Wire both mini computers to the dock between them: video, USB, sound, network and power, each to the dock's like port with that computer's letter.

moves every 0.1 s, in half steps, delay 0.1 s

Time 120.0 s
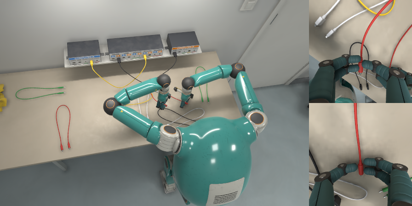C562 R586834425512599497544497590012t500485630i512514631m488514631e651766448 L549812410511599489549504587003t500511630i512493631m488491631e477772384

Rt500503500i500495500m500495500
Rt500499500i500494500m500499500
Rt500504497i500496498m500496498
Rt500515489i500488492m500487492
Rt500523482i500482486m500481487
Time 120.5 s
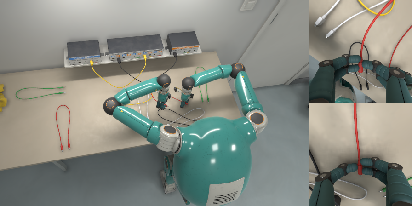C562 R586834425512599497544497590005t500486630i512508631m488510631e651766448 L549812410511599489549504587003t500511630i512493631m488491631e477772384

Rt500524480i500480485m500479485
Rt500524480i500481486
Rt500524480m500478485
Ri500480486
Rt500525479
hold
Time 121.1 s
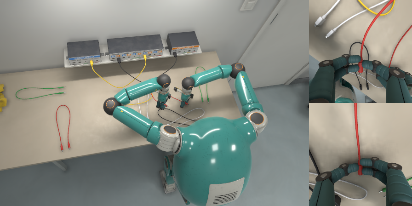C562 R586834425513599497544497590003t500488630i512507630m488510631e651766448 L549812410511599489549504587003t500511630i512493631m488491631e477772384

hold
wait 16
R500494500 L500496502500494500500
R500482500 L501492506500488502500
R500464500500502500500 L500484508499480504500
R500448500502506500500 L500478510497472504500
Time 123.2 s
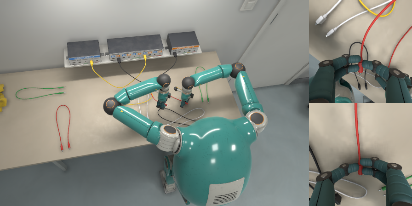C562 R586832425513599497544497590003t500489630i512507631m488510631e651765448 L549812411511599490545504589003t500511630i512493631m488491631e477771385

R502442502504518501500 L498474512497466505500
R503446505506530501500 L498472512497464505500
R501456506508546502500 L500472512497464505500
R502464509510556502500 L500474512497464505500
R502470509509560504500 L500474512497464504500
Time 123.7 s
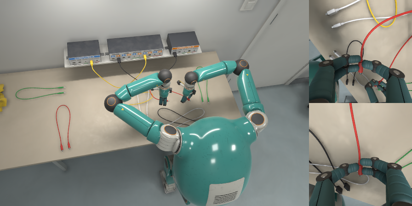C562 R587819426511599499564494577002t500489630i512507631m488510631e653757448 L549805414510599491515508598003t500511630i512493631m488491631e479767387

R502472509509562506500 L500474512499464504500
R502470509509562506500 L499474514499464506500e503470505
R502470509509560506500e511468496 L499476514499464504500e504460501
R503470507509562506500 L499478516499464504500e505470503
R502468509509562506500 L500482520499464504500e507482508
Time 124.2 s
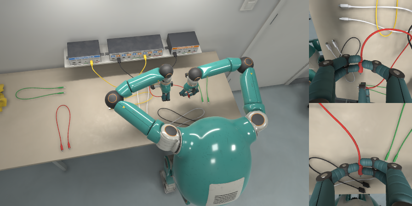C562 R587810429506600502596493529002t500489630i512507631m488510631e656750447 L549798418509599492480509598003t500511630i512493631m488491631e480760389

R502468509509562508500 L499486524497464504500
R503468507508562510500 L499488524500464502500
R503466507508560510500 L501488527502464502500
R503468507508560510500 L501490527499464504500
R506472511508562512500 L499490526499464504500
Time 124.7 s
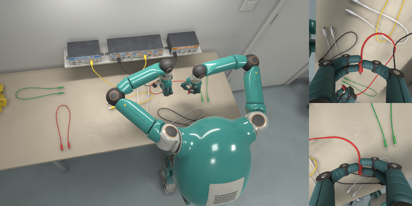C562 R588800431501600509594502465002t500489630i512507631m488510631e661741445 L549793425508600495445509583003t500511630i512493631m488491631e483756392

R507476516508562512500 L499488526502464502500
R510480520505560513500 L501488525502464502500
R512484523505560513500 L501488525501464504500
R515486526503560513500 L501490527501464504500
R515488528503562515500e528486494 L499490526502464502500
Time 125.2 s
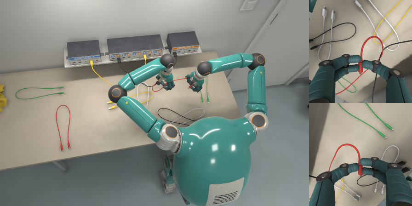C562 R590795436497599515563514423002t500489630i512507631m488510631e666738444 L549790431506600497422507562003t500511630i512493631m488491631e485754394

R515488528503562515500e530488494 L499488526502464502500
R515488526501562515500e524488493 L501488527502464502500
R515490528497560514500 L501490527504466503500e511480506
R514488530497560514500 L501488527504464503500e510468502
R515488528498560512500 L501490527504464503500
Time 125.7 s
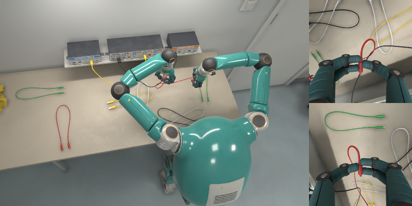C562 R594791444493598519502519402002t500489630i512507631m488510631e674735442 L549787440504600502404503529003t500511630i512493631m488491631e488749396

R515488528496562511500 L501490527504464503500
R515490528496562511500 L501488527505464503500
R515492528494560511500 L501490527505466503500
R515490528494560511500 L500492529505468503500e516480510
R515490528492562509500 L499492533505470503500e515472505
